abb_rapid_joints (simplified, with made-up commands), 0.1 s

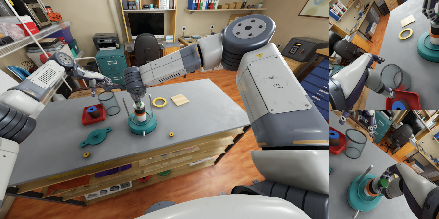R joints 114 15 -117 99 70 -64 94, 583 2 180, 2 1 -100, 100 -4 2, 21, tips 16 30 124, 23 65 125, 5 66 124, -10 43 56, -22 42 51. L joints 87 22 -75 35 104 -69 -47, 752 195 181, 0 0 -100, -57 82 0, 96, tips 15 12 123, 24 -106 124, 6 -107 125, -10 -40 66, -21 -39 60. Torso joints 674. Base. Camera 124 -21 568, 68 -18 -71, -26 -97 0
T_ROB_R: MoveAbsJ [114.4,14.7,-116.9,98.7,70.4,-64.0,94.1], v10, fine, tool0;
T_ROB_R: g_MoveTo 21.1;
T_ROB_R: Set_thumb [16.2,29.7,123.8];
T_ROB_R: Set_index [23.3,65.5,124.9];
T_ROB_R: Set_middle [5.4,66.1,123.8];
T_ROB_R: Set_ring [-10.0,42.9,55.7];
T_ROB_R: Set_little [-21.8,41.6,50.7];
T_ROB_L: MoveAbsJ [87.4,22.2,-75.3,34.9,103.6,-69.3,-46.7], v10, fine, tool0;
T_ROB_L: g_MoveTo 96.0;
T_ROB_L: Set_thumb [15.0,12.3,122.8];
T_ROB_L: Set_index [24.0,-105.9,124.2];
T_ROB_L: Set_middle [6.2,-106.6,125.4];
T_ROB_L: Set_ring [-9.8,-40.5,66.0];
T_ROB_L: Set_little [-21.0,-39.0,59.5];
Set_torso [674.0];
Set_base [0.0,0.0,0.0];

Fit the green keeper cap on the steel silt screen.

T_ROB_R: MoveAbsJ [114.1,14.6,-116.9,98.5,71.3,-64.1,93.2], v80, fine, tool0;
T_ROB_R: g_MoveTo 6.0;
T_ROB_R: Set_thumb [20.2,65.7,107.8];
T_ROB_R: Set_index [20.9,46.6,118.3];
T_ROB_R: Set_middle [5.9,48.6,117.1];
T_ROB_R: Set_ring [-10.1,43.2,55.6];
T_ROB_R: Set_little [-21.4,41.6,50.7];
T_ROB_L: MoveAbsJ [87.6,21.6,-75.2,33.7,103.7,-69.6,-47.3], v50, fine, tool0;
T_ROB_L: Set_thumb [14.9,12.4,123.3];
T_ROB_L: Set_index [23.9,-106.6,124.6];
T_ROB_L: Set_middle [6.1,-107.4,125.4];
T_ROB_L: Set_ring [-9.8,-40.5,65.4];
T_ROB_L: Set_little [-21.6,-39.1,59.0];
Set_torso [673.1];
